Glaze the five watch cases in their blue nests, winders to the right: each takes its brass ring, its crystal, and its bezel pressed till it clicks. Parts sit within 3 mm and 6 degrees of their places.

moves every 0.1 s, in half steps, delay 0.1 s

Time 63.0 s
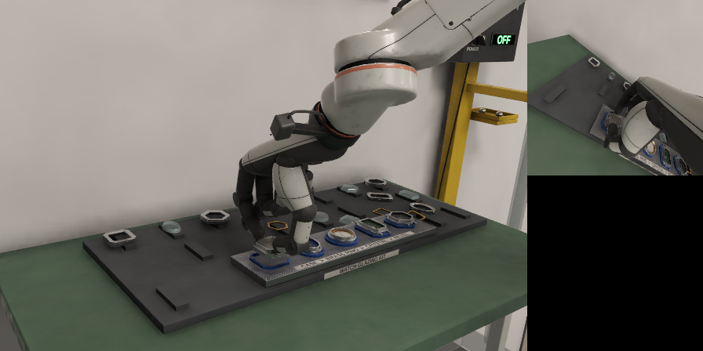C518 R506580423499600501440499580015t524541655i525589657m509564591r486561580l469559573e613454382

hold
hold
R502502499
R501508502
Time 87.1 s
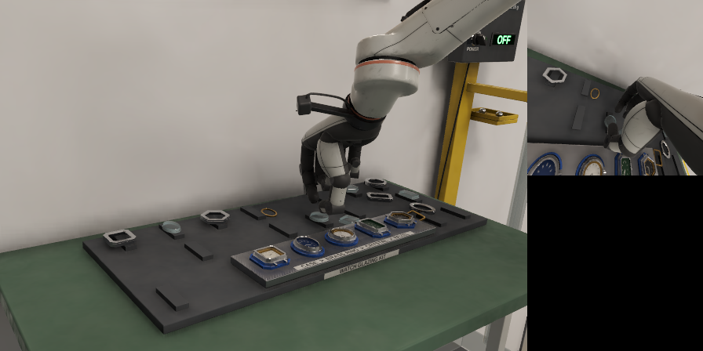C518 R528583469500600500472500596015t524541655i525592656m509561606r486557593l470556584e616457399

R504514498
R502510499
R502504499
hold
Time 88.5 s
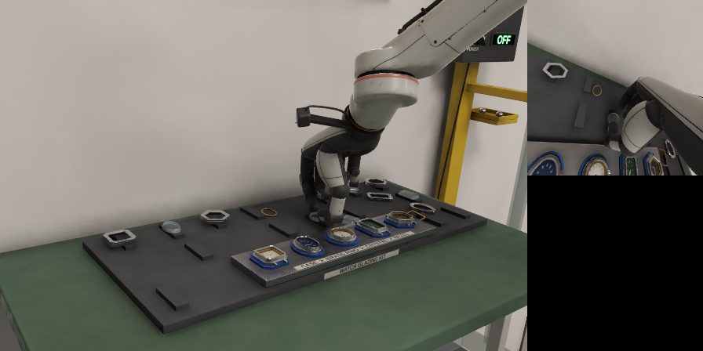C518 R528587469500600500472500596010t525544654i525588656m509561603r486557592l470556583e614458399

Rt501506498i501494498m500500495r500500496l501501496
Rt501504499i501496499r500500496
Rm500500496r500501496l500501497
R502498499m500500496r499501496l500501497
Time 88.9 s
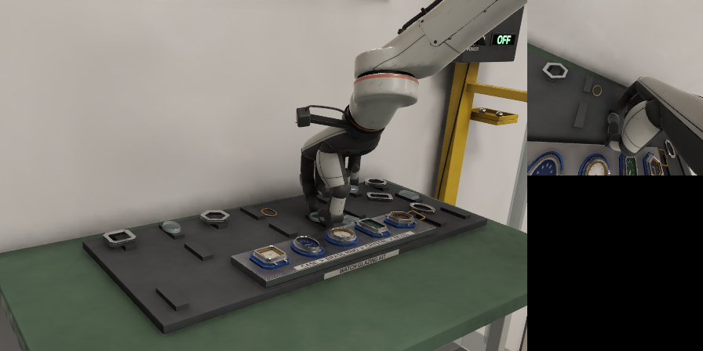C518 R528587469500600500472500596010t524544655i525588656m509561597r486557587l470557578e614458399

Rm500500496r499501496l500501497
R502490499
R503476496m500502498r500502498l500501498
R506466481
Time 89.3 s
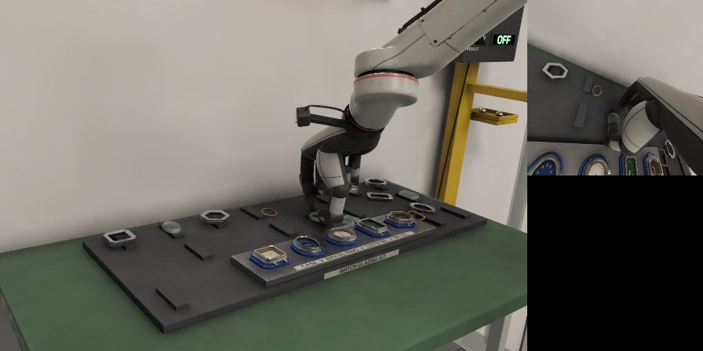C518 R528586469500600500472500596010t524544655i525588657m509561592r486558582l469558574e614458399

R514468454
R521476425
R528488399t501505498m500500499r499501499
R527496402t501506498i501495498
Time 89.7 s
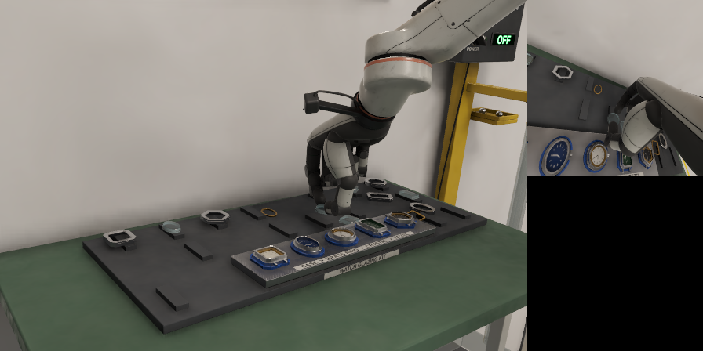C518 R530580461499600501472499596011t524544655i525588657m509563591r486560581l469559573e619453394

R522500427t501507497i501494497m500500498
R513500461i501493497r500501499l500500499
R508500485t501508497i501492497
R503500496497498499500t501509496i501491496r500501499
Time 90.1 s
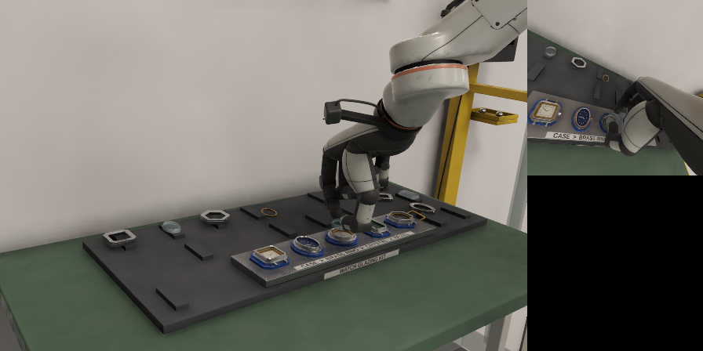C518 R534580445499600502472498596011t524544655i525588657m509563589r485560580l469559573e624449386

Rt501506497i501494497m500501500
Rt501504498i500496498l501501500
R503500501l501500500
R502506499m500500501
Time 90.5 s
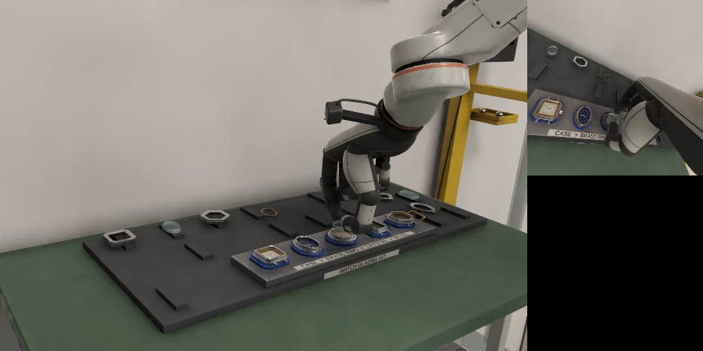C518 R534580444499600500471499596011t524544655i525588657m509564589r486561580l469559572e624449387

R502510499l501500501
R502508499
R502506499
R502504499
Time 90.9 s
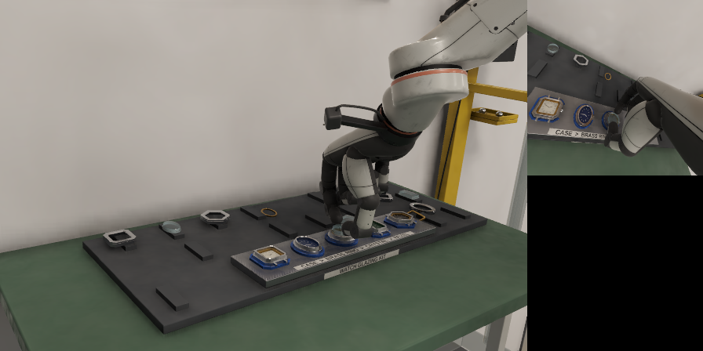C518 R534582444500600500471500596011t525544655i525588657m509564590r486561580l469559573e623449387

R502504499
hold
hold
Rt501505498i501496498
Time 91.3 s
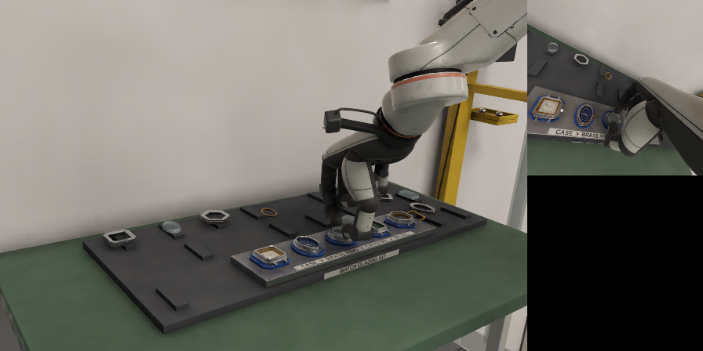C518 R534583444500600500471499596012t525543655i525588656m509564590r486561580l469559573e622450387

hold
Rt500501500i500499500
Rt500499500i500501500
Rt500498500
Rt500497500i500502500
Rt500498500i500502500
hold
Ri499502500
Ri499501500
Rm500499503r500499502l500499502
Rm500499508r500497505l501497504
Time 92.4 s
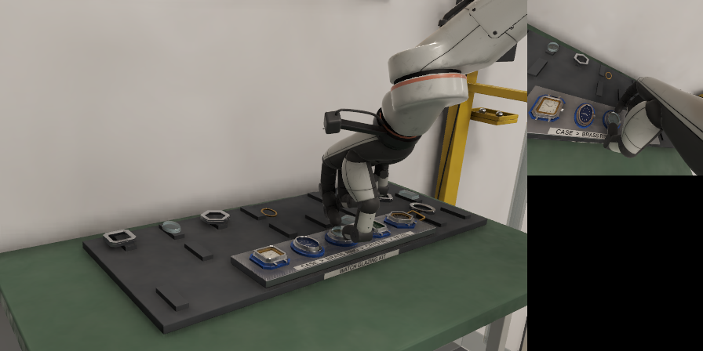C518 R534583444500600500471500596016t525541655i524591656m509564590r486561580l469559573e622450387

Rt500501500m500500508r501495507l501496506
Rm500500509r500498508l501498507
Rt500498500i500503500m500499507r500499506
R504492498t499495500i499506500m500500503r499501505l500501504
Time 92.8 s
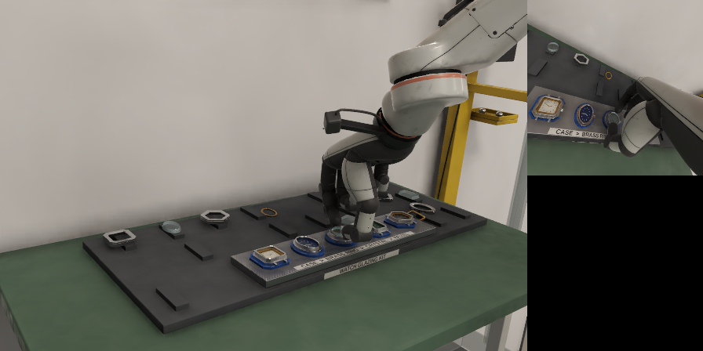C518 R534583444500600500471500596015t525541655i524592656m509563600r486557589l470556580e622450387

R504488500m500500503r500500503l500500503
R511490508501500497500m500500502r500500503
R522496520502498495500m500499503
R545498542503496489500l501500501
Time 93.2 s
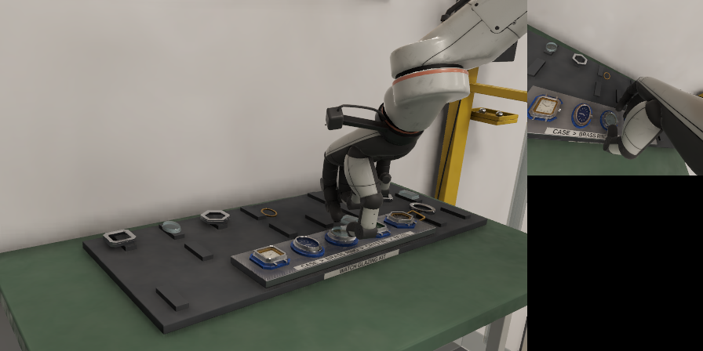C518 R536581445501600501471499596022t524536655i524597656m509562604r486557593l469556584e623449387

R570498563507492483500
R585498575508490477500
R592498583509490475500
R595500585509492475500
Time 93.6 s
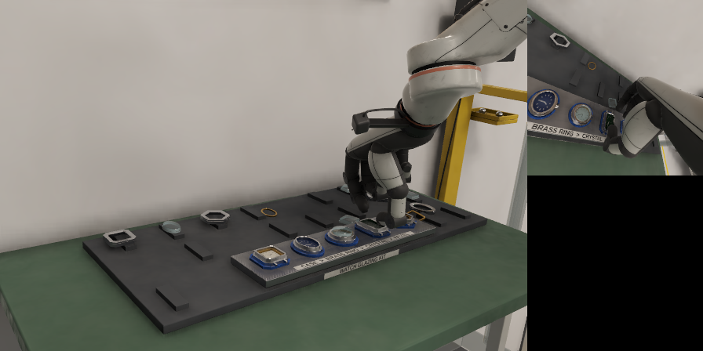C518 R551581460515599506465500594022t524536655i524598656m509562605r486557594l470556584e627448390

R592500583510492476500
R578500570510492481500
R560502552509494484500
R536508529
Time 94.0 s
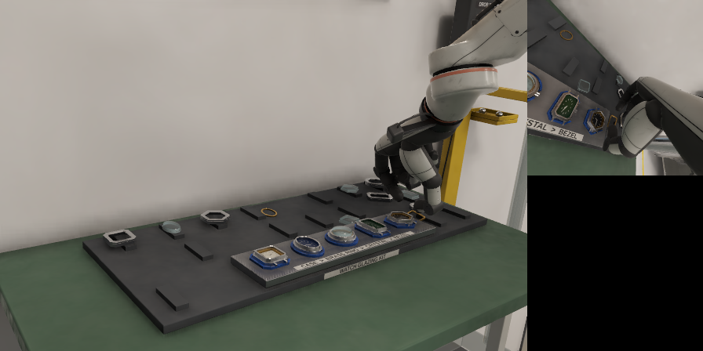C518 R570582477529595513459500591022t524536655i524598656m509562605r486557594l470556584e631448395

R516510512504498495500
R505506502
hold
hold
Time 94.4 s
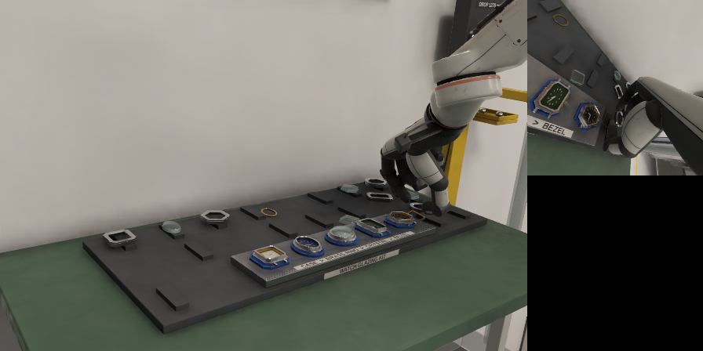C518 R573583480532594515458500591022t524536655i524598656m509562605r486557594l470556584e630449397

R502506499
R502516499
R502518499
R502516499
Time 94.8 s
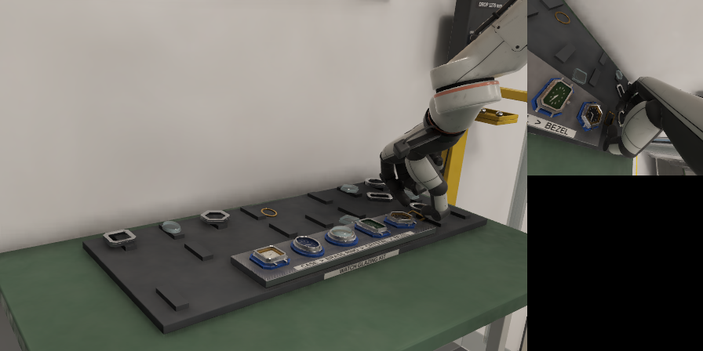C518 R573586480532593515458500591022t524536655i524598656m509562605r486557594l470556584e629449398

R502512499
R503506501
hold
hold
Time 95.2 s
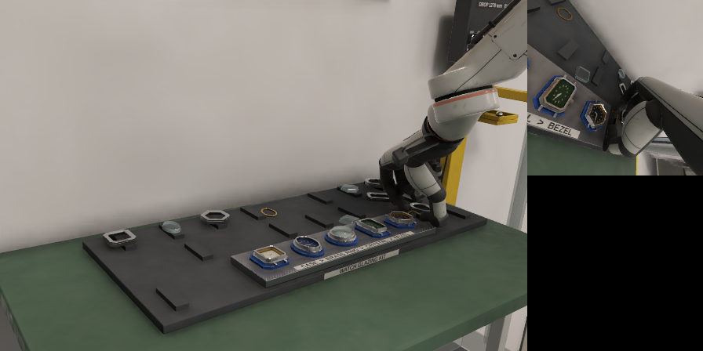C518 R573588480532593515458500591022t524536655i524598656m509562605r486557594l470556584e628450399

hold
Rt501505500i501495500
hold
Ri501495500
Rt500502500i500495500
Rt500498500i500499500
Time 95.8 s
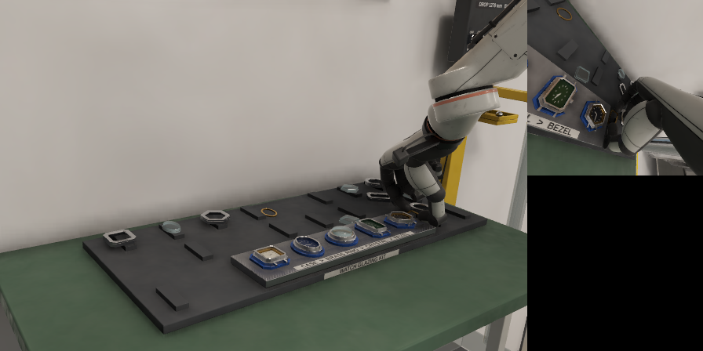C518 R573588480532593515458499591016t525540655i525593656m509562605r486557594l470556584e628450399

Rt500500499i500497499m500500498r500500498l500500499
R504500498t500503498i501496498m500499495r500500496l501500496
Rt500505498i501495498r500500496
Ri501494498m500500495r500500496l501501496
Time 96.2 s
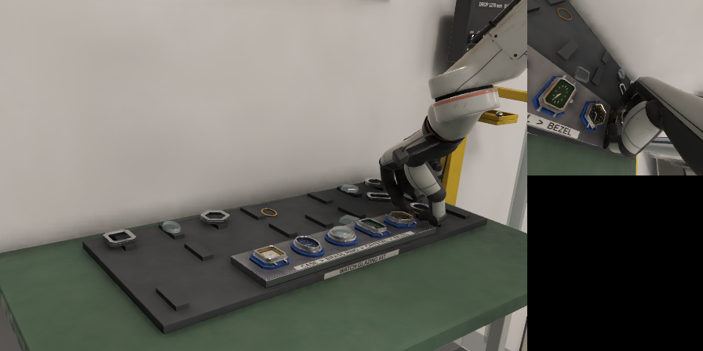C518 R573588480532593515458499591016t524539654i525592656m509562603r486557592l470556583e628450399

Rt501506498m500500495r500500496l501501496
Rr500500496
Rm500500496r500501496l500501497
Rm500500496r500501496l500501497
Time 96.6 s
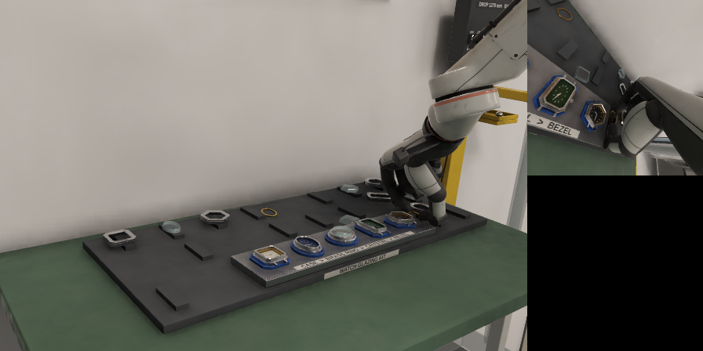C518 R573588480532593515458499591016t524540654i525592656m509561597r486557587l470557578e628450399

R501490497
R500474496m500500496r500501496l500501497
R487462484497496506500
R467460463492492515500m500501497r499501497l500501498
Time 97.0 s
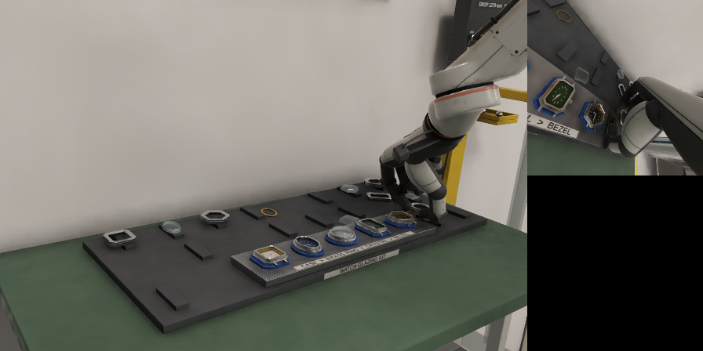C518 R573586480532593516458499591016t524539654i525591656m509561593r486558583l470558575e629449398

R443466440486486525500m500502498r499502498
R423482419481480533500
R419494416479478534500
R434500431481484528500
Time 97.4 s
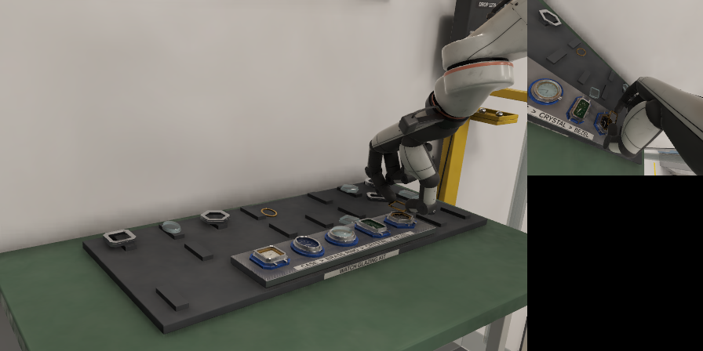C518 R560580467515598510449499586017t525539654i525591656m509563589r486560580l469559573e635445392

R456502456486488521500
R480506479492494511500
R496506493
hold
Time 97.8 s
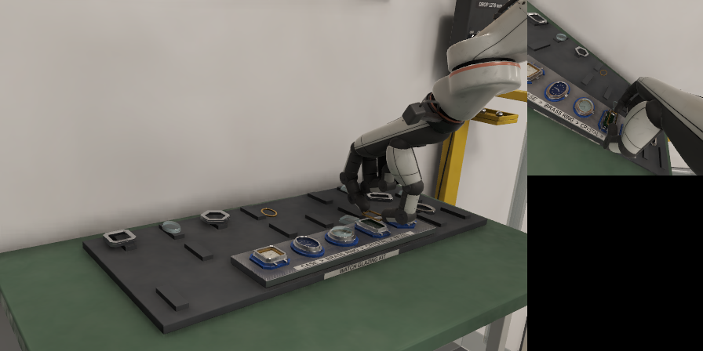C518 R549580457500600502441499581017t525539654i525591656m509563589r486560580l469559573e635445390

hold
R504500498498500501500
hold
R502498499
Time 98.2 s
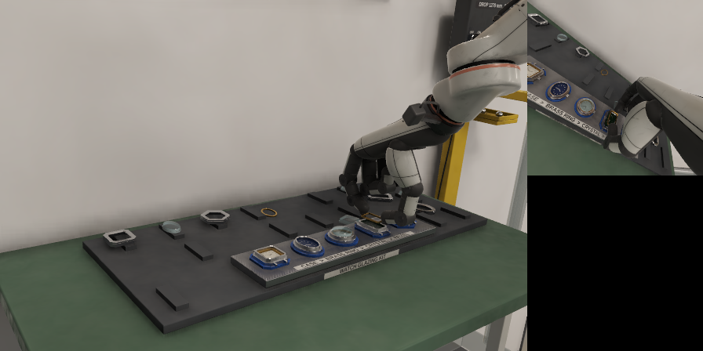C518 R549581456500600500441500581017t525539654i525591656m509563589r486560580l469559573e635445391

hold
hold
R502502499
R502506499
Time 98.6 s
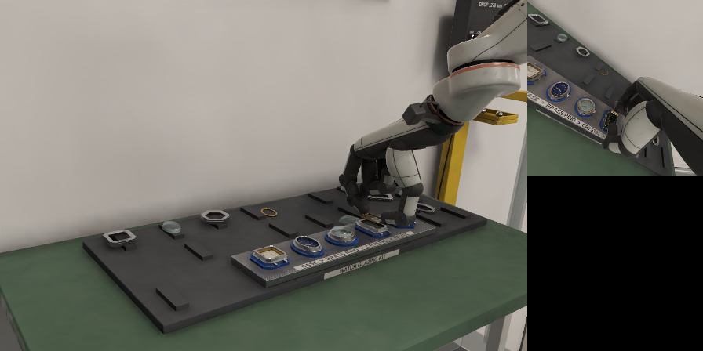C518 R549581456500600500441500581017t525539654i525591656m509563589r486560580l469559573e635445391

R502508499
R502506499
hold
hold
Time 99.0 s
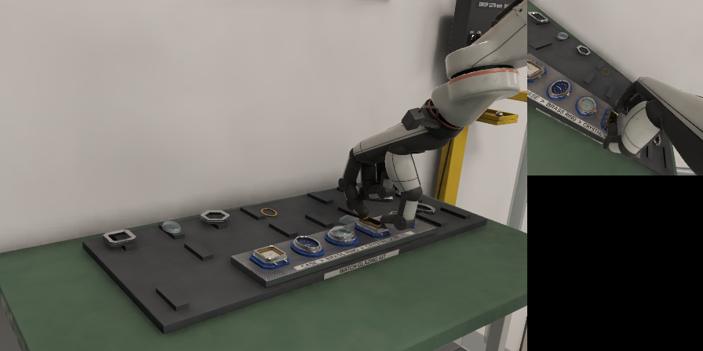C518 R549583456500600500441500581017t525539654i525591656m509563589r486560580l469559573e634446391

hold
R504498500
hold
R503498501
hold
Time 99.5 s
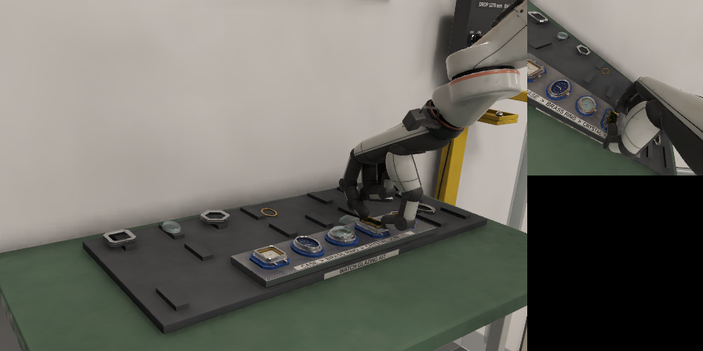C518 R549583456500600500441500581017t525539654i525591656m509563589r486560580l469559573e634445391

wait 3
Rt500503499i500497499
Rt500499500i500499500
Ri500501500
Rt500498500i500502500
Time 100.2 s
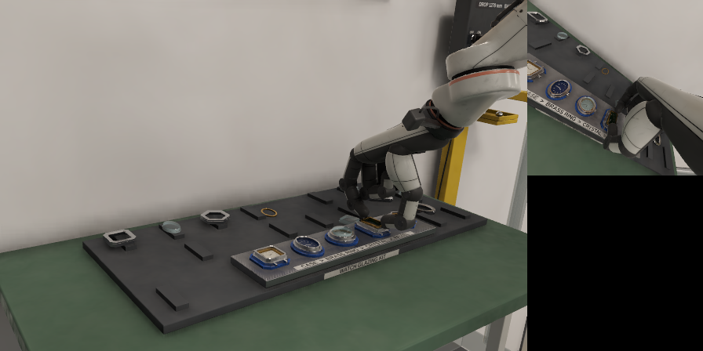C518 R549583456500600500441500581017t524539654i524591656m509563589r486560580l469559573e634445391

Rt500497500i500504500
Ri500504500m500499503r500499502l500499502
Rm500499505r500498503l501498503
Ri499502500m500499508r500498508l500499505
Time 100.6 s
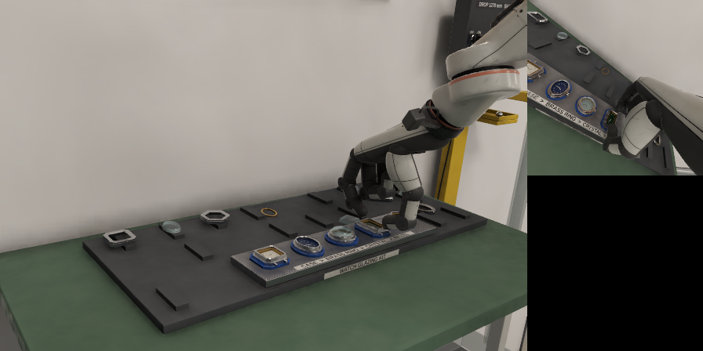C518 R549583456500600500441500581021t524536654i525595656m509563591r486559581l469558574e634445391

Rt499500500m500500509r500499507l500499503
Rm500500509l501498508
Rm500500507r500500503
Rt500501500r500500503
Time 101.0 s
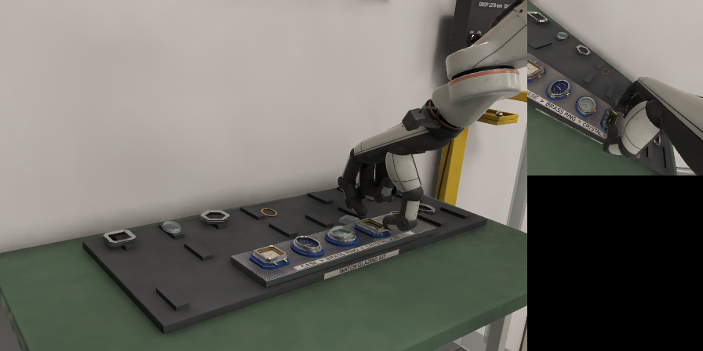C518 R549583456500600500441500581022t524536654i524597656m509562602r486557588l469556581e634445391

Rm500500502r500500503l500500502
Rm500500501r500500503
Rr500500503
R502496499t501505500i501495500m500500501l501500501
R502490499
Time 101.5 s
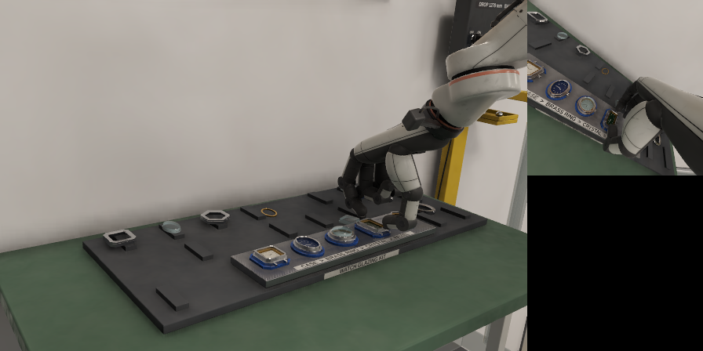C518 R549583456500600500441500581021t524537654i524597656m509562605r486557593l469555584e634445391

R505490504500504500500i501495500
R509494513500512500500t500502500i500495500
R520498530500528500500i500495500
R533498553500550500500t500502500
